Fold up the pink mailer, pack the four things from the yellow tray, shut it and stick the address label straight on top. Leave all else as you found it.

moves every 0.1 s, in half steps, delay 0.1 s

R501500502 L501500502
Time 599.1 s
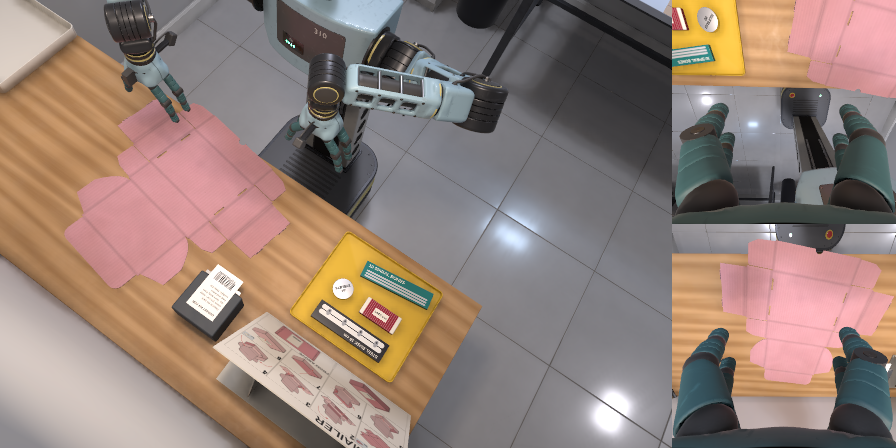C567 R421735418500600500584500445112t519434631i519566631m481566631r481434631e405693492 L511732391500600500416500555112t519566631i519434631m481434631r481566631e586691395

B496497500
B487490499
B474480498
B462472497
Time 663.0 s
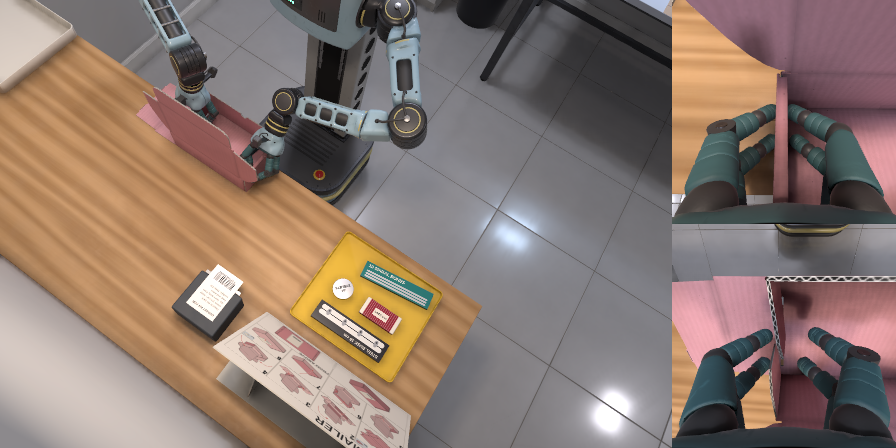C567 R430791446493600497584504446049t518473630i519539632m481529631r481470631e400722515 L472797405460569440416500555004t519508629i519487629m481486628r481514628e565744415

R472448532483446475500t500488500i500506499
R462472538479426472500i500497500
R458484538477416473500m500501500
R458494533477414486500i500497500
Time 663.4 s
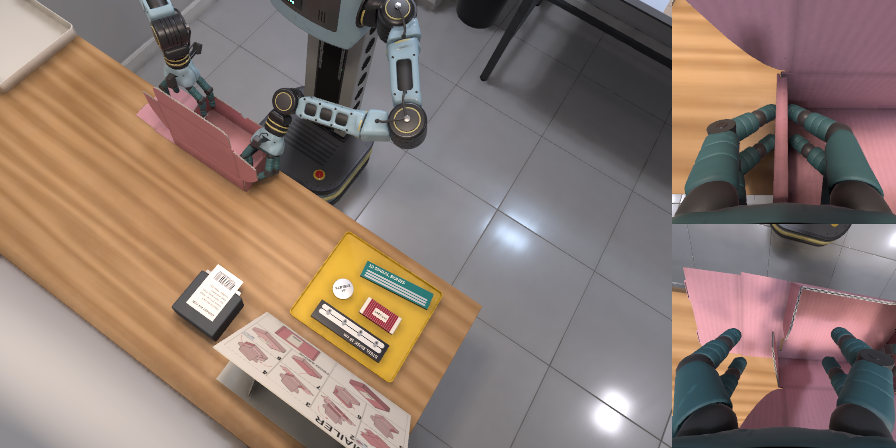C567 R426780451507599488594489467093t518447631i519556631m481553631r481447631e394721528 L472797405460569440416500555004t519508629i519487629m481486628r481514628e565744415

R461502526476412500500t500499500
R464506522472412512500
R463508520472410516500
R463508520470412517500
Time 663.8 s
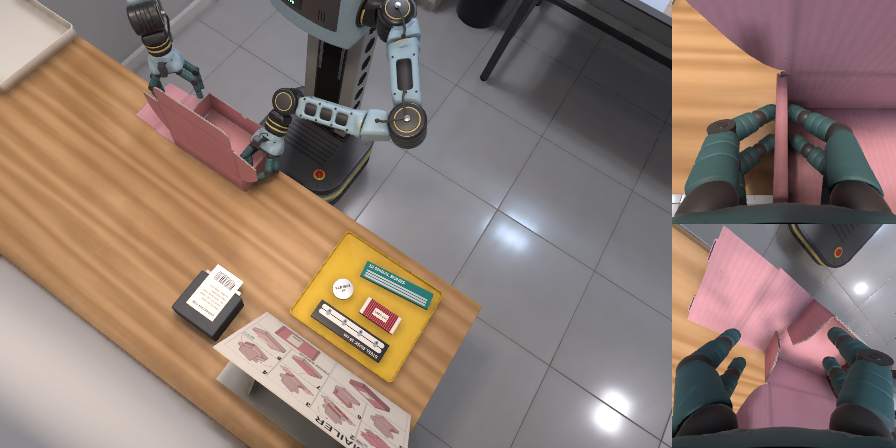C567 R420779455519596481597484517091t518447631i519553631m481553631r481447631e391725540 L472797405460569440416500555004t519508629i519487629m481486628r481514628e565744415

R462508519473412518500
R465508520473412518500e499508544
R469510513473416518500e500506530
R490526491486438519500e500502491
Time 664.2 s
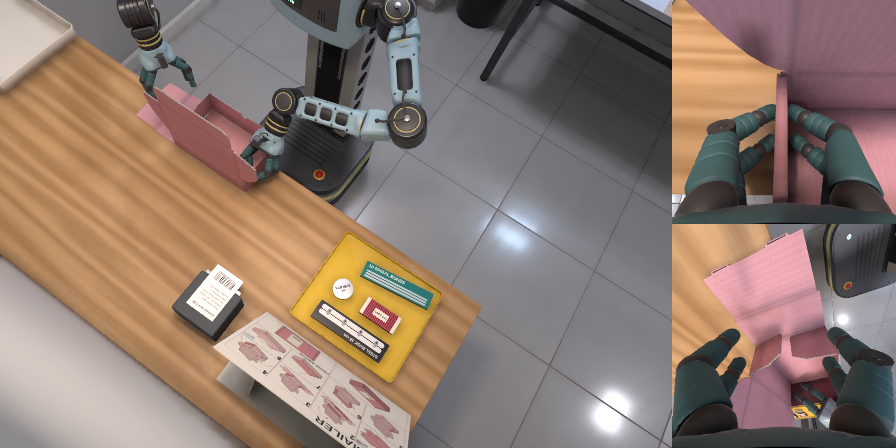C567 R414781459521595475577500564091t518446631i519553631m481553631r481447631e391727547 L472797405460569440416500555004t519508629i519487629m481486628r481514628e565744415

R513544468500466520500
R525552461505488517500
R521550469505498511500
R512546482
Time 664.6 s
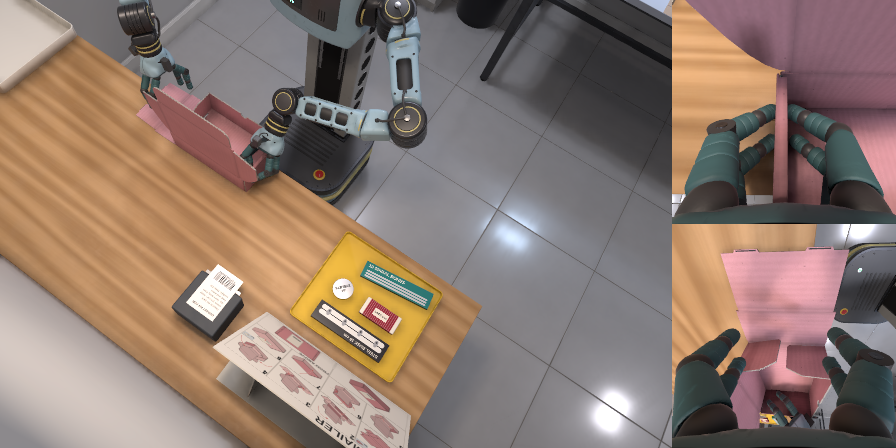C567 R414786456518595476556509582091t518446631i519553631m481553631r481447631e391728543 L472797405460569440416500555004t519508629i519487629m481486628r481514628e565744415

R513542486
R537534469496500495500
R563524453493500490500
R573516447492500486500
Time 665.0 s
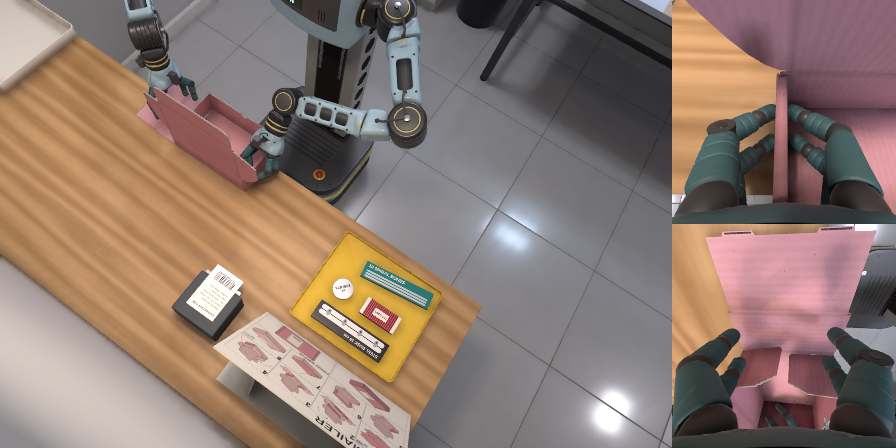C567 R417793453517596477556510582091t518446631i519553631m481553631r481447631e391730539 L472797405460569440416500555004t519508629i519487629m481486628r481514628e565744415

R572510449489500485500
R565508454489500485500
R561508459489500485500
R542506471m500501500
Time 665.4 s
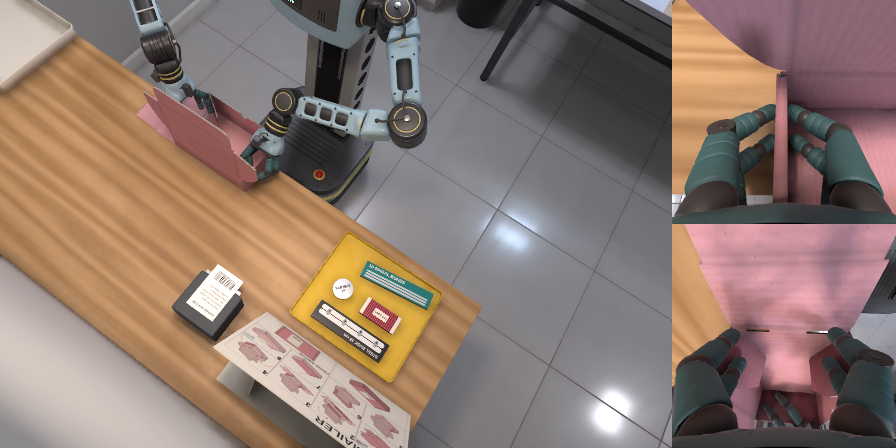C567 R428795444524593472557510582091t518446631i519553631m481553631r481447631e393733531 L472797405460569440416500555004t519508629i519487629m481486628r481514628e565744415

hold
Rm500502500r500498500
hold
hold
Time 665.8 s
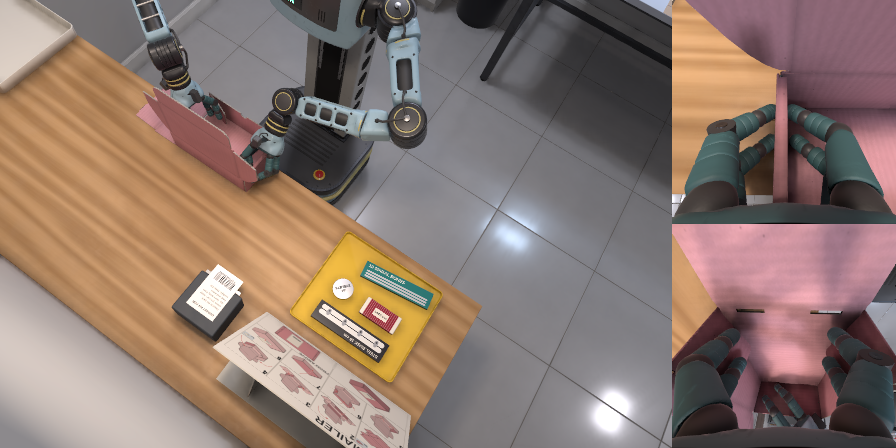C567 R434796441528591470558509581091t518446631i519553631m481553631r481447631e394735529 L472797405460569440416500555004t519508629i519487629m481486628r481514628e565744415

hold
hold
R495500504
R465494524506500508500
R427488547512500517500e488476542
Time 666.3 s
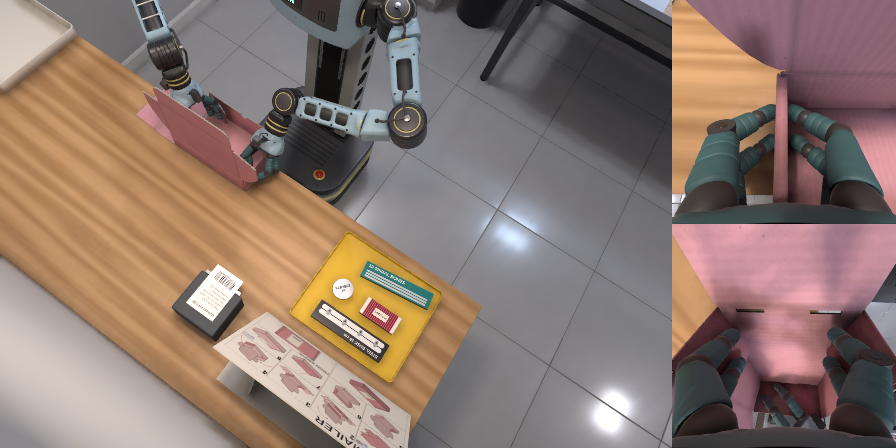C567 R433796441528591470557509581091t518446631i519553631m481554631r481447631e394735529 L472797405460569440416500555004t519508629i519487629m481486628r481514628e565744415

R398484566513500520500r500498500e486474558
R392478573512502517500e486474574
R422456562503502516500m500500499r500499500
R460428543496504515500m500499500r500501500
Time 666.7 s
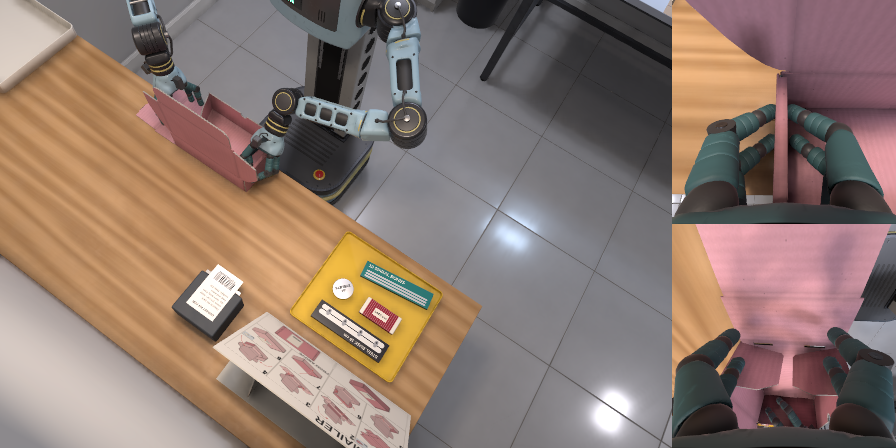C567 R418793451519595475557511582091t518446631i519553631m481554631r481445631e391731537 L472797405460569440416500555004t519508629i519487629m481486628r481514628e565744415

R497408514495504513500
R515404489497502508500
R509430470
R496462460
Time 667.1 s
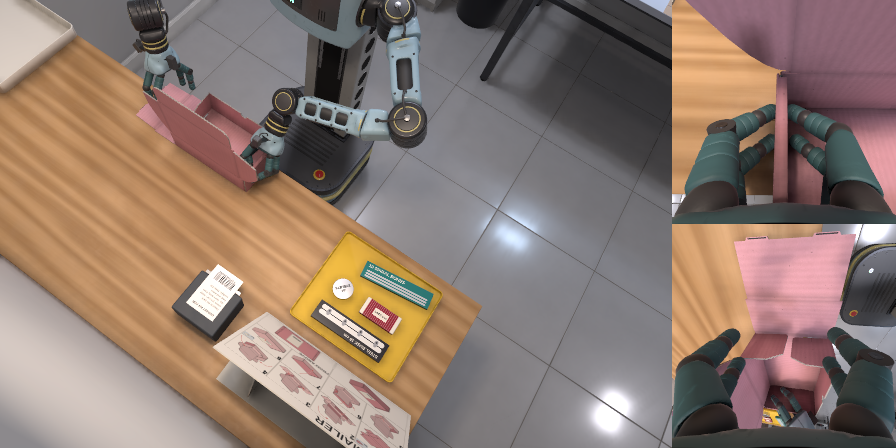C567 R416779454512595471557517580091t518446631i519553631m481553631r481446631e391726544 L472797405460569440416500555004t519508629i519487629m481486628r481514628e565744415

R484486457
R480496459
R484498472
R493500490
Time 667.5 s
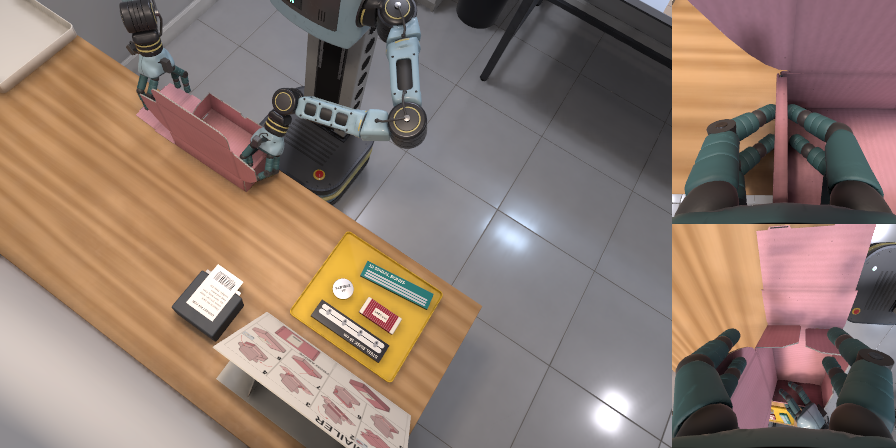C567 R414776447512595472557516580091t518446631i519553631m481553631r481448631e391725538 L472797405460569440416500555004t519508629i519487629m481486628r481514628e565744415

R509502526
R523502558r500497499
R523502558
hold
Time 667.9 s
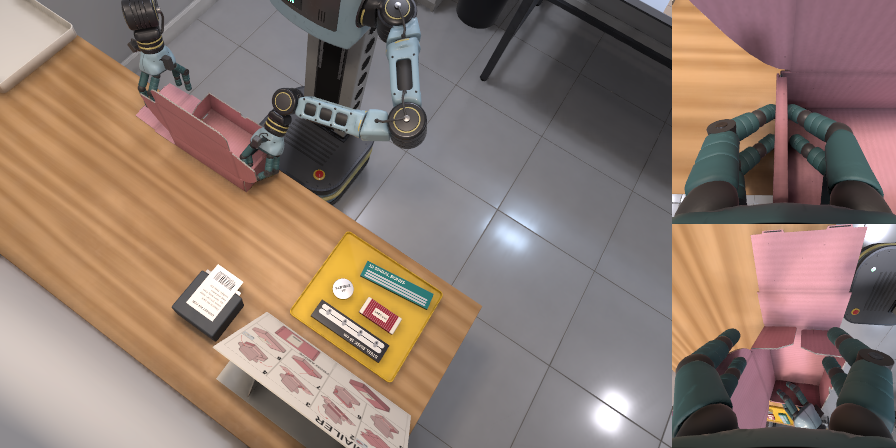C567 R415776452512595471557517580091t518446631i519553631m481553631r481447631e391725540 L472797405460569440416500555004t519508629i519487629m481486628r481514628e565744415

hold
hold
hold
R489510516494502492500t500507500i500494500m500494500r500507500 L500508496496500502500t500495498i500508497m500501500
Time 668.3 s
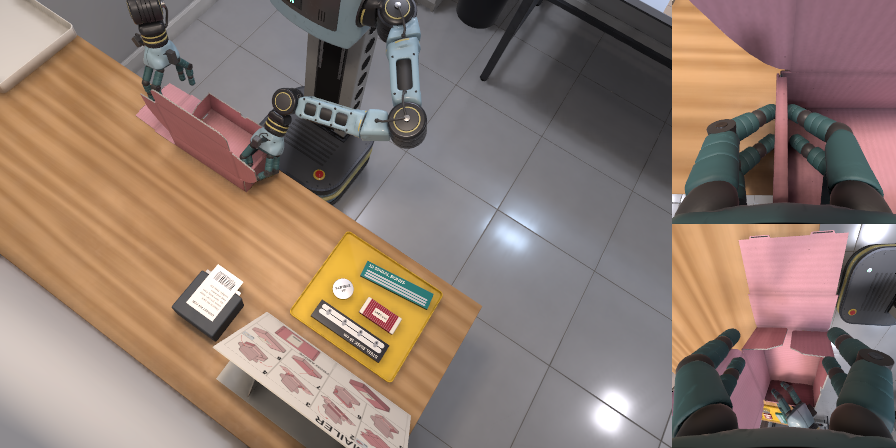C567 R416776454512595471557517580091t518446631i519553631m481553631r481446631e391725544 L472797405460569440416500555004t519508629i519487629m481486628r481514628e565744415

R477522532487502484500t500513500i500488500m500488500r500513500 L499500492t500498499i500503499
R467530545481502476500t500513500i500488500r500513500 L499494492t500501500i500499500m500499500r500501500
R463534551477500473500t500513500i500488500m500488500r500513500 L499490494t500503500i500497500m500497500r500503500
R461538561471496473500t500512500i500488500m500488500r500513500 L502488499t500505500i500495500m500494500r500506500
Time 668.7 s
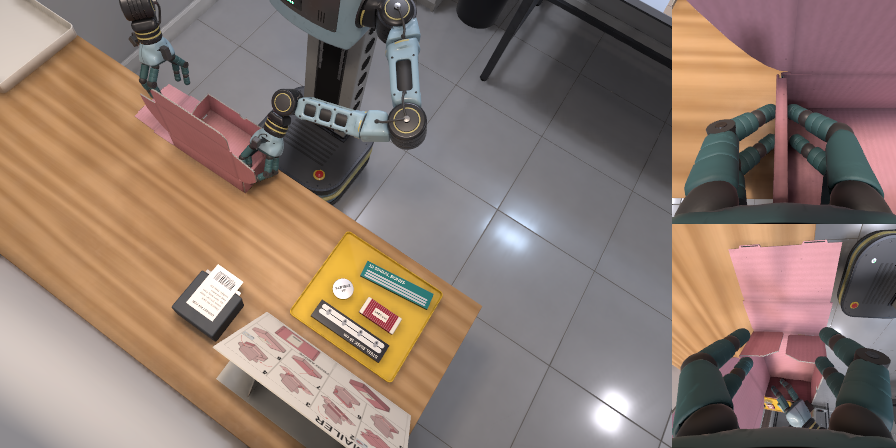C567 R413779459520591465559517579069t518458631i519543631m481543631r481457631e391728552 L471796404460569440417500555007t519509630i519486630m481485628r481515628e565744415

R458542568464488478500t500505500i500489500m500488500r500511500 L503480503498500501500t500523500i500481500m500481502r500519502
R467534560465480494500t500505500i500495500m500495500r500505500 L503456507504500498500t500534501i500471501m500469503r500531503
R480522544467474510500t500503500i500495500m500495500r500504500 L502428514511500495500t500536501i500467501m500465503r500535503
R494514527472470521500t500509499i500488498m500488498r500512498 L501408523524500490500m500476501r500524501e492446491
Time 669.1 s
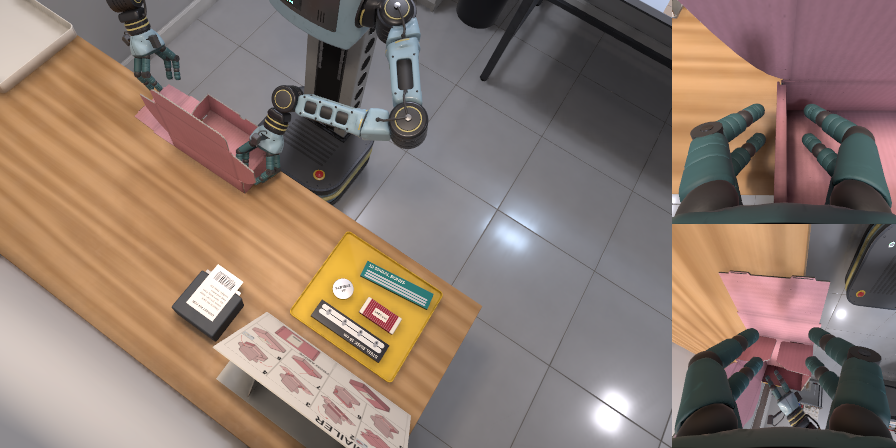C567 R407785468532581451556526579050t518467631i519533631m481533631r481467631e394731570 L471792404460569440417500555052t519535631i519467631m481465631r481535631e565743415

R500510520474466525500t500502500i500497500m500498500r500502500 L497408534535500485500m500489500r500511500
R502508519474466526500t500510498i500484497m500484497r500516497 L480432554538502481500
R500508520474466526500t500497501i500504501m500504501r500496501 L458460570534502479500m500499500r500501500
R500508520475466528500 L442484582532502478500
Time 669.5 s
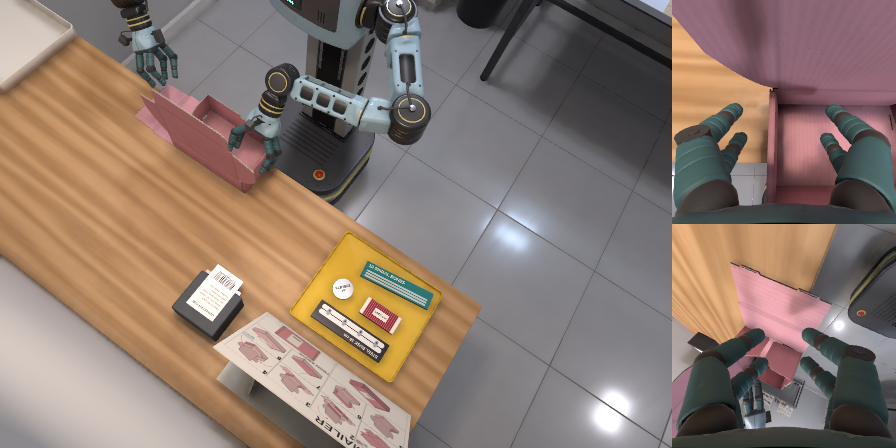C567 R406787472531577445536545582033t518475630i519524630m481524630r481476630e397731576 L470779410466581453417497555086t519551631i519449631m481449631r481551631e563735414

R500508520475466528500i500508501m500508501 L436500580530502478500
R500508520474466526500 L446530552521500484500
R502508519474466526500 L460560519512500493500
R502506519474468526500 L471584493
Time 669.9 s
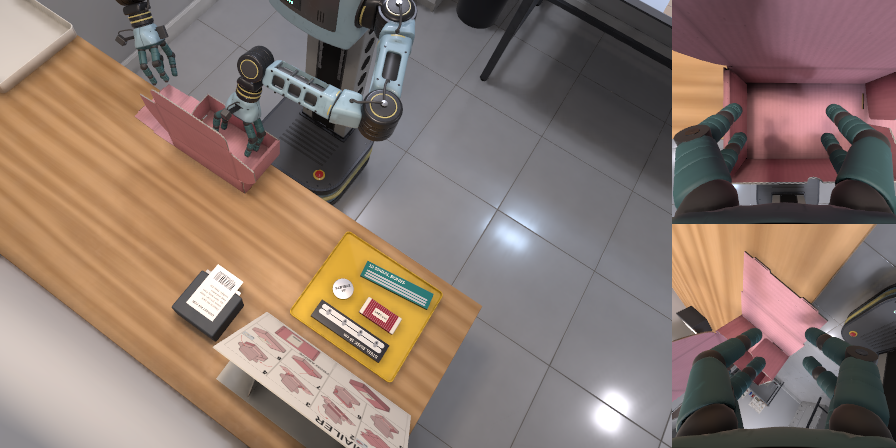C567 R405788475531573440512560579044t518470631i519530631m481530631r481470631e399730581 L460780422476591466416498555087t519552631i519448631m481448631r481552631e546733414

R502506519473466529500 L477590482
R500510526468456536500 L485578485
R500514530459446542500 L494558492
R497512529459448542500 L499542498
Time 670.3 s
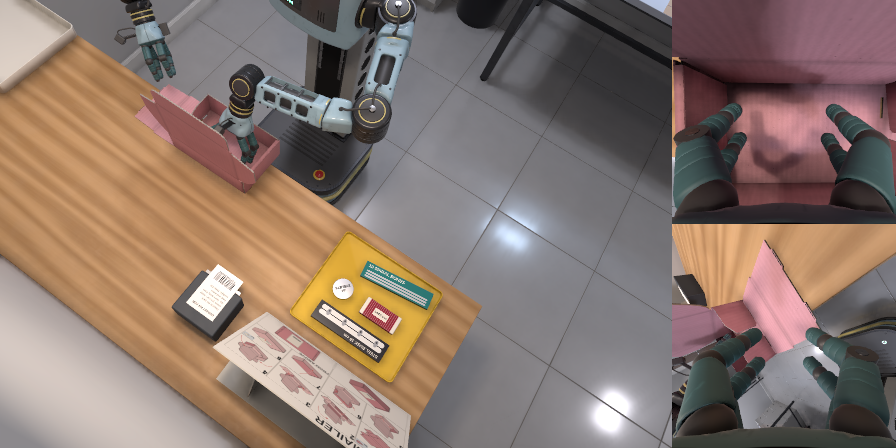C567 R405790478533568435484572568045t518469631i519530631m481530631r481470631e401729585 L456794419476592468416498555087t519552631i519448631m481448631r481552631e542739416

R500510524465454535500 L503534501
R498508520470462531500 L502532499
R501508517474466526500e506508508 L504530498e499510503
R501506513482476519500 L504524498
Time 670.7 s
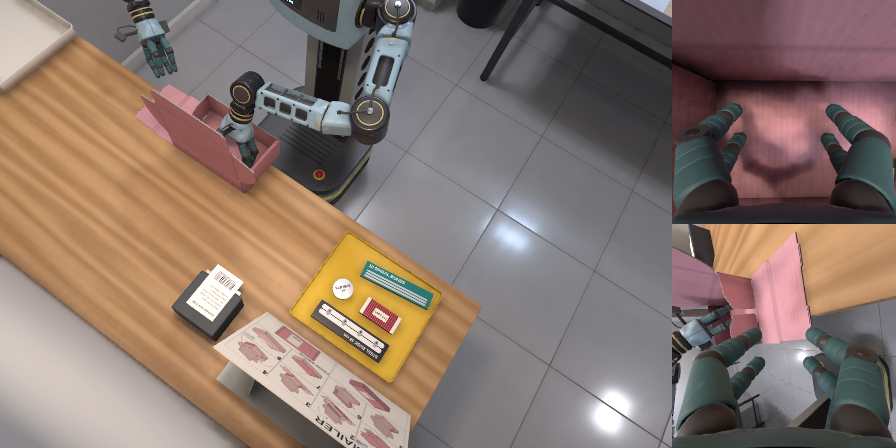C567 R405791482537561430455577544045t518469631i519530631m481530631r481470631e404729588 L455799419476591467417498555087t519552631i519448631m481447631r481552631e542742416

hold
L506522498
Lm500502501
hold
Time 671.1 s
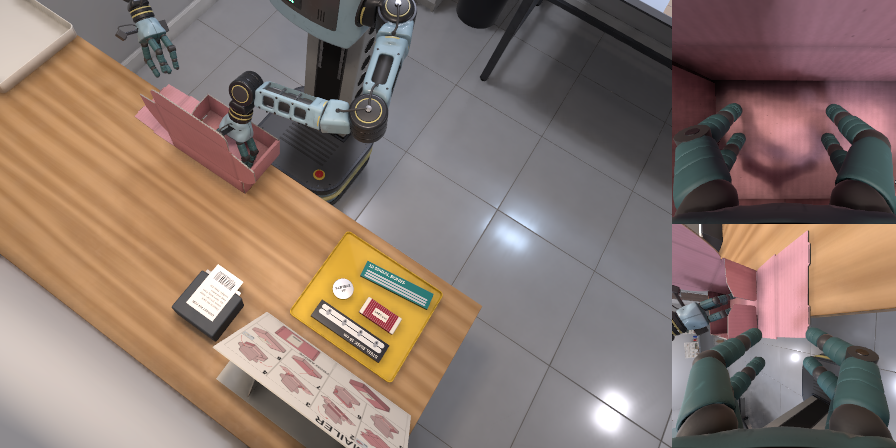C567 R405792483539559430447577535045t518469631i519530631m481530631r481470631e404730589 L455799420477591466417499555087t519552631i519448631m481447630r481553631e541742416

hold
hold
Lr500499500
R504496498 Lm500502502
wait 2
Lm500503502
hold
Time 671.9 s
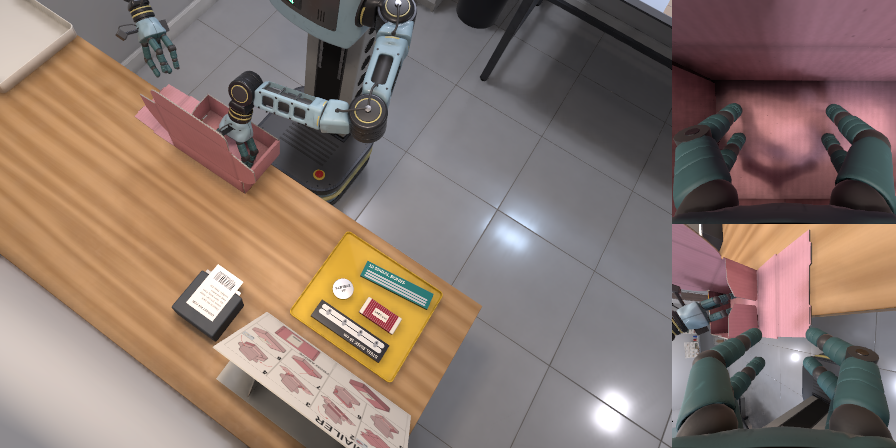C567 R405792483539559430447577535045t518469631i519530631m481530631r481470631e404730589 L455799419477591466417500555087t519552631i519448631m481447631r481553631e541742416

R501500497
hold
Lm500503502r500498501
R501500497
R502512495
R504536494
R509556492501502502500 Lm500504502
R519566488
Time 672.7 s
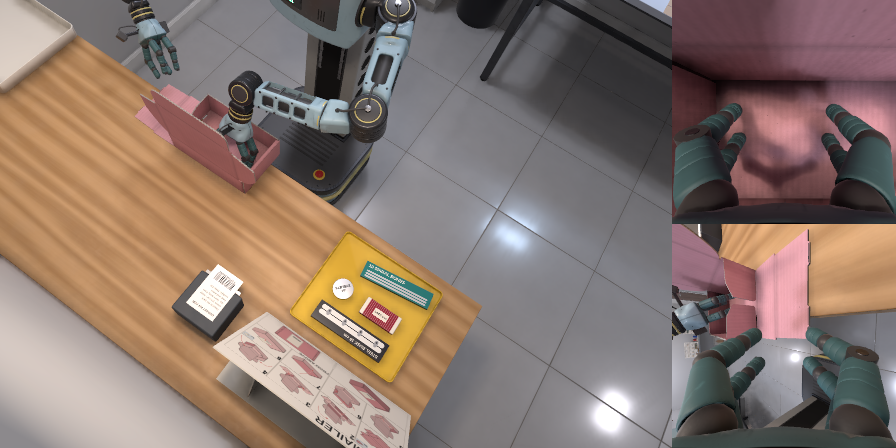C567 R405794483539559430447577535045t518469631i519530631m481530631r481470631e404730588 L455799420477591466417500555087t519552631i519448631m481447631r481553631e541742416

R532554479
R550532465500500500500
R552492464502498499500
R542444471504494498500 Lr500497501
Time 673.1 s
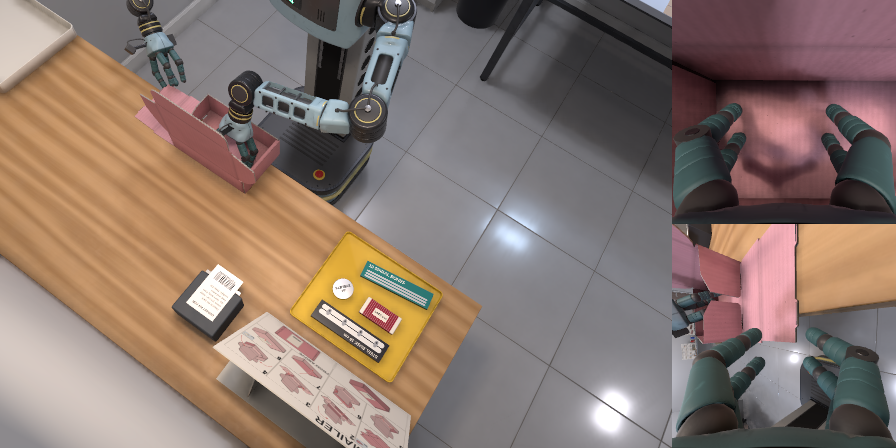C567 R409803480538560430447577536045t518469631i519530631m481530631r481470631e400732583 L455799420478591466416500555087t519552631i519448631m481447631r481553631e541742416

R530406478506492498500
R530390478508488494500
R539390470510486493500 Lr500497500
R551396461510486493500 Lm500505501
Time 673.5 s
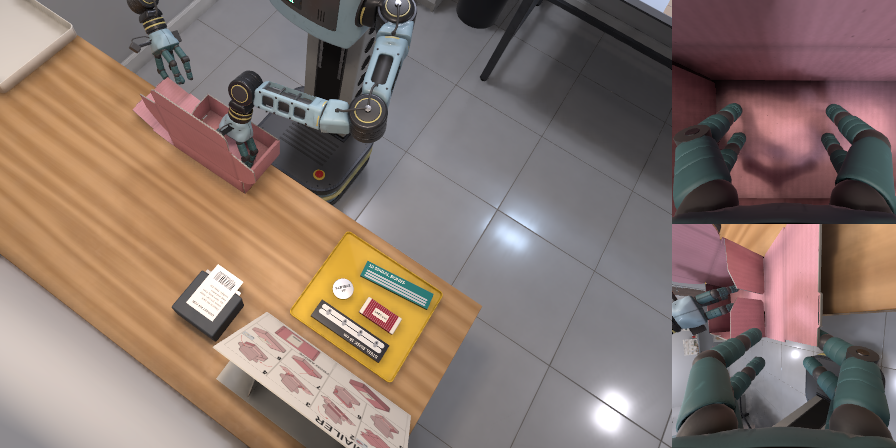C567 R416791476542561433446577536046t518469631i519531631m481530631r481470631e401731584 L455799420477591466417500555087t519552631i519448631m481447631r481552631e541742416

R564406453510484493500
R575418446510484493500i500497500
R586430441509484492500e465492424 Lr500497501
R590444437509484492500e466488410
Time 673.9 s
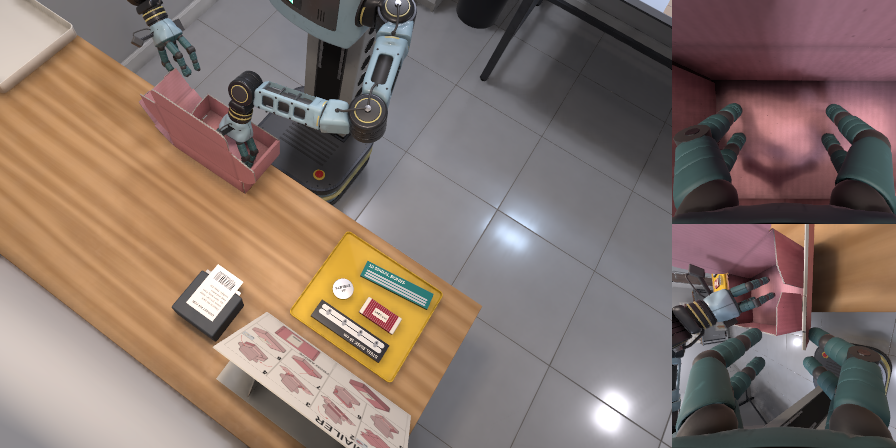C567 R425776470549563440446576536047t518469631i519532631m481530631r481470631e397730578 L455799419478591466417500555087t519552631i519448631m481447631r481553631e541742416

R578462444508488492500i500497500e471488419
R552480464505492496500i500496500 Lm500506502
R501492487500500500500 Lr500496501
R441500504493508503500
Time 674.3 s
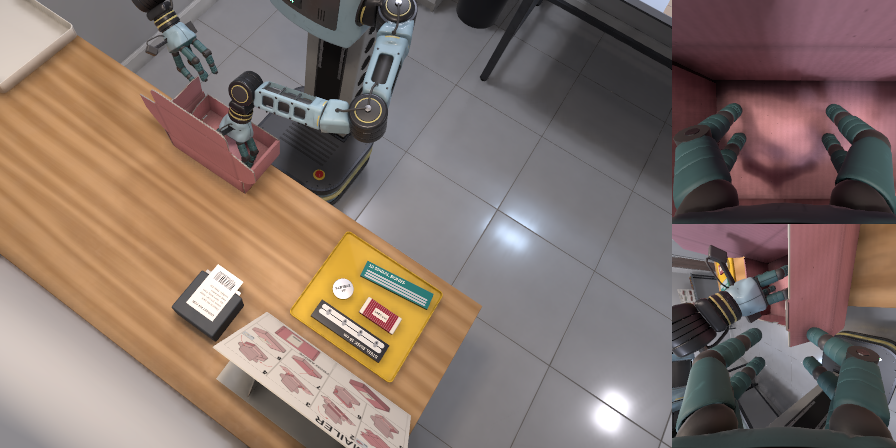C567 R438768461556564448446576536046t518469631i519531631m481530631r481470631e393728564 L455799419477591466417500555087t519552631i519448631m481448631r481553631e541741417

R397508514490514507500
R373516518489516509500
R367524520491514510500 Lm500506503
R368534522497510512500i500500499 Lr500495501
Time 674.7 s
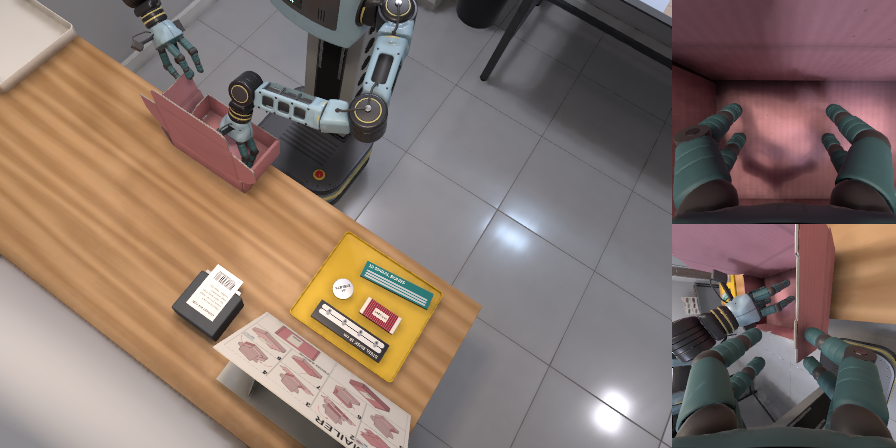C567 R425769462551563442446577536043t518469631i519529631m481531631r481470631e394729570 L455799419477591466417500555087t519552631i519448631m481447631r481553631e541741417

R371546523501508513500i500502500
R375556524504506514500
R381566523505506515500
R385574521506506519500
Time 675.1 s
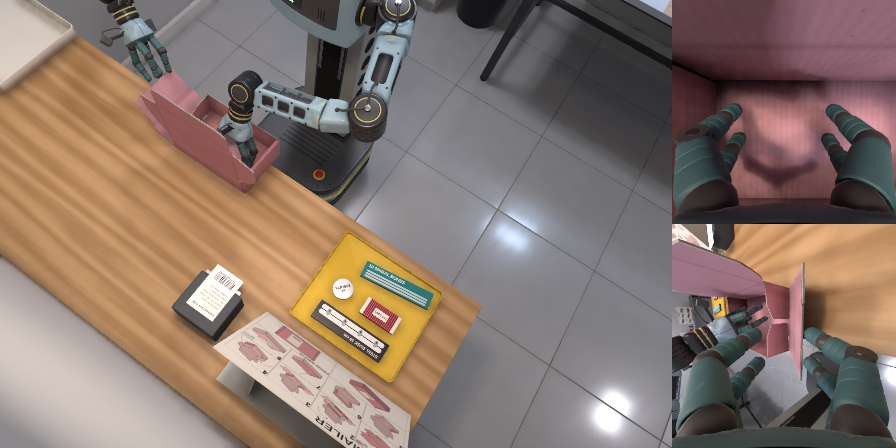C567 R403775466545565439444574537044t518469631i519530631m481531631r481470631e395730573 L455799420478591466417500555087t519552631i519448631m481447632r481552631e541741417

R408566518505506517500 Lm500507502
R441544510
hold
Lm500507501
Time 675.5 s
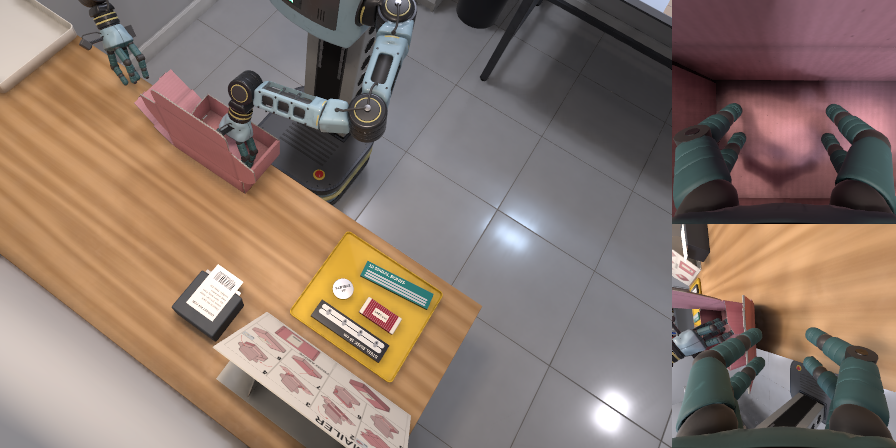C567 R386786469537570439439568540045t518469631i519530631m481531631r481470631e395731571 L455799420478591466416500555087t519552631i519448631m481447632r481552631e541741417

hold
Lm500507501
R503504497502500504500
R502526488507500512500 Lm500507502
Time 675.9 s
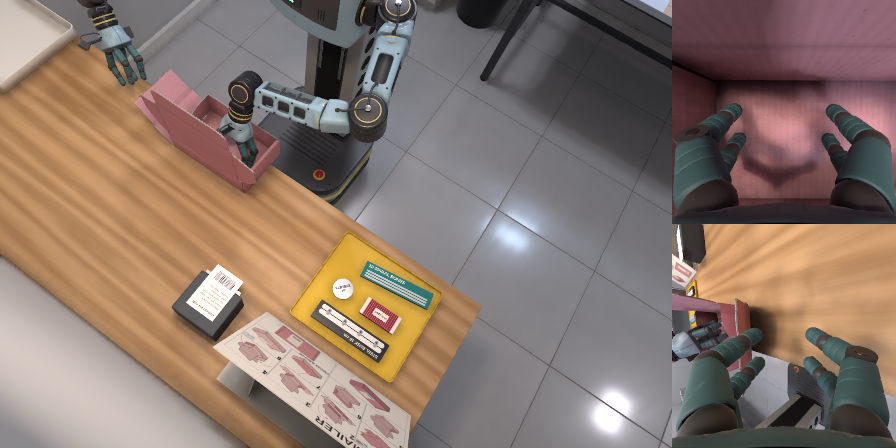C567 R385787469536570439438567541045t518469631i519530631m481531631r481470631e395731571 L455799419477591466417500555087t519552631i519448631m481448631r481553631e541741417

R504548474517500523500
R528550453526500535500e481496447
R552532438527500538500 Lm500508502r500494501
R561500439508500514500
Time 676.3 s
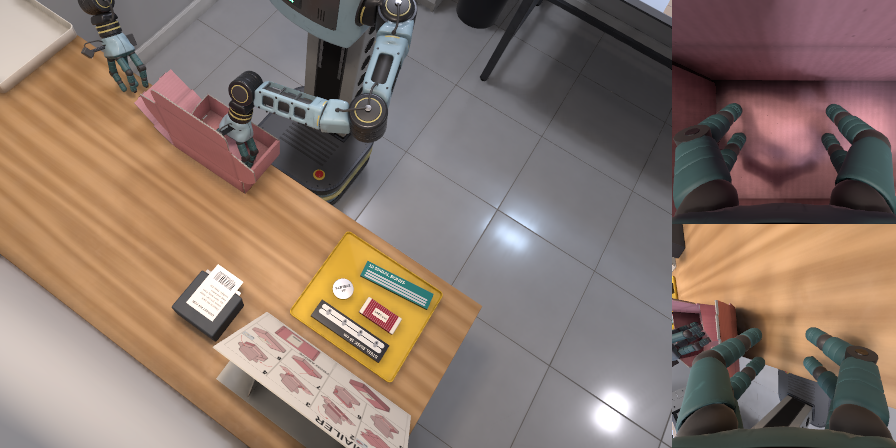C567 R386793466529578444432558545045t518469631i519530631m481531631r481470631e393732567 L455799420477591466417500555087t519552631i519448631m481447631r481552631e541741416

R557476449485500480500
R549462462465500450500
R546456465459502439500
R554448459462502447500
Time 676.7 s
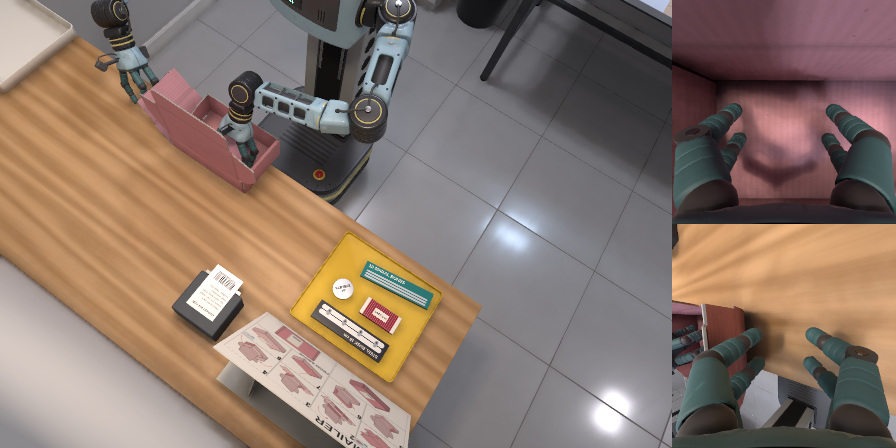C567 R396791458531576443433560544045t518469631i519530631m481531631r481470631e392732562 L455799419477591466417500555087t519552631i519448631m481448631r481553631e541742416

R571442448469502459500
R588446436478500470500
R597458432483500477500
R581478445e495504467 Lm500509502
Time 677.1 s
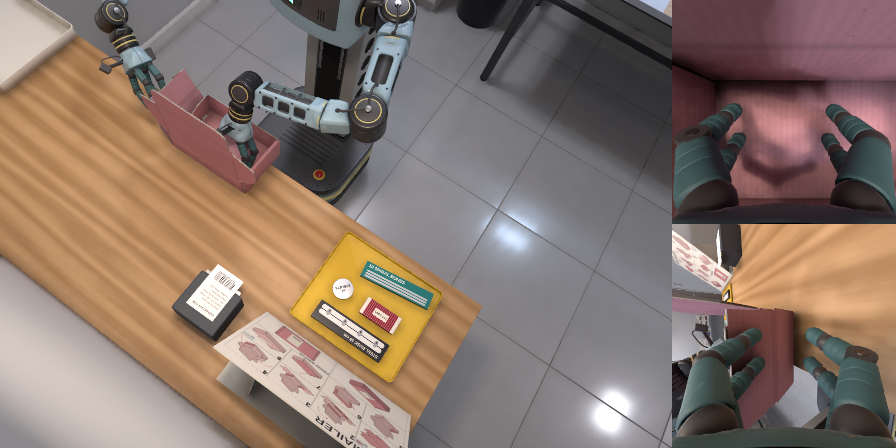C567 R407782450548554431453582532045t518469631i519530631m481531631r481470631e392734561 L455799420477591466417500555087t519552631i519448631m481447631r481552631e541742416

R558494462493502494500r500498500e496498476 Lr500494502
R536504478e497496484
R527508482500504504500e498498486
R523512483504506509500e498494486
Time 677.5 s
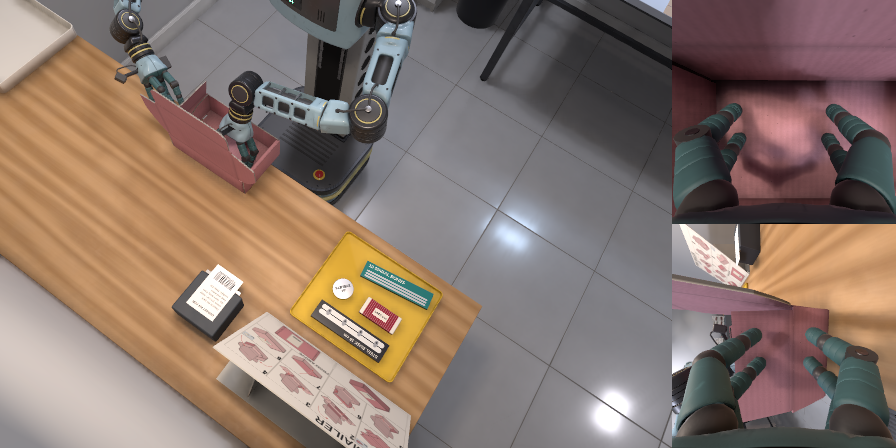C567 R418780443551548428458586528045t518469631i519530631m481531631r481471631e391735556 L455799420477591466417500555087t519552631i519448631m481448631r481553631e541742416

R521512484505508515500r500497501e497484484
R520512487506510519500
R520512485508510523500 Lm500509503r500494501
R520514485510514533500
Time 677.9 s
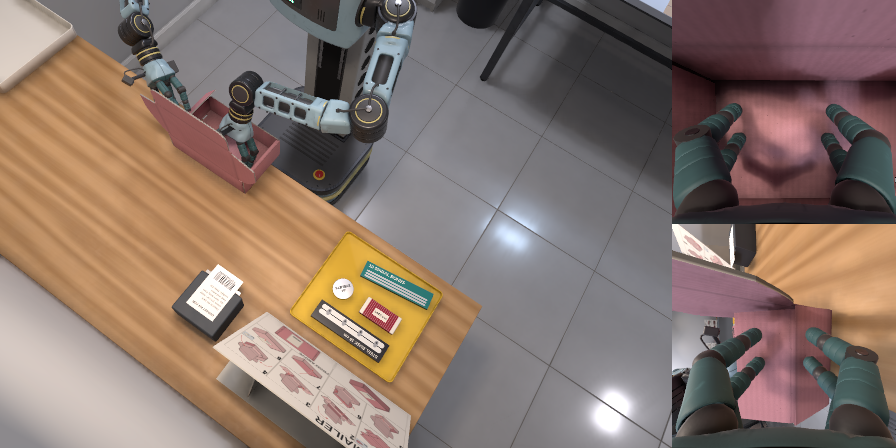C567 R421782440545552427453583531045t518469631i519530631m481531631r481469631e391733553 L455799420477591467417499555087t519552631i519448631m481447631r481552632e541742416

R520516485512516543500
R516514487510518548500 Lm500510502r500494500
R510508489507514536500
Rr500501500
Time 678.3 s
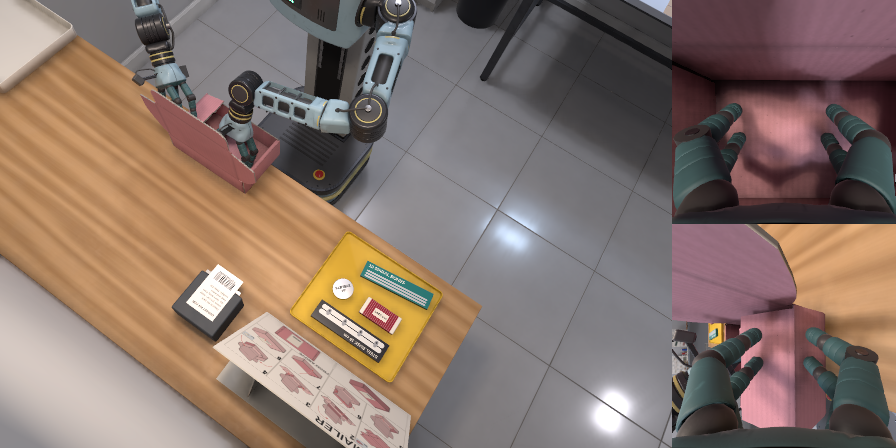C567 R423784439527564428441570539045t518469631i519530631m481531631r481467632e391723547 L455799420477591466417500555087t519552631i519448631m481447631r481552632e541742416

R501502493r500502500 Lm500510502
hold
Rr500503500
Rt500502500i500499500m500499500r500502499
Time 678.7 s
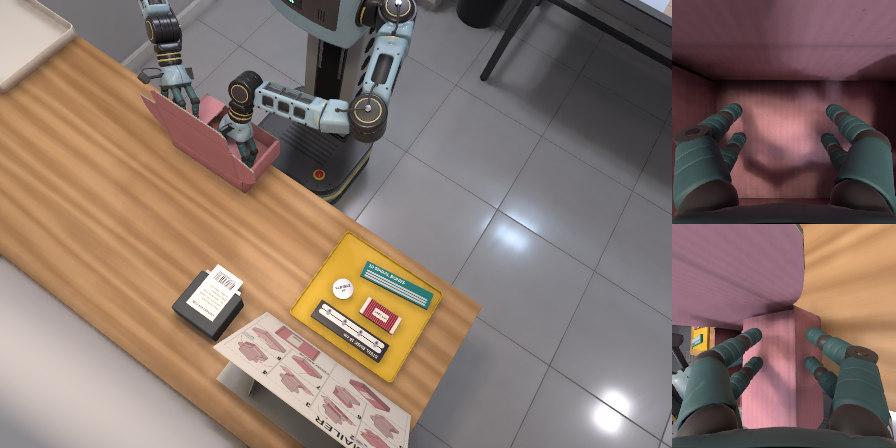C567 R424785438519566428436564542045t518469631i519530631m481532631r481467632e391721545 L455799420478591466417500555087t519552631i519448631m481447631r481552631e541742416

R502508495504504514500t500506500i500495500m500500501r500506500
R505516491510508533500m500500501e503496466
R506524489513512551500t500506500i500495500m500499500r500505500e507496440 Lr500494501
R505526487514512562500t500506500i500495500m500499500r500501500
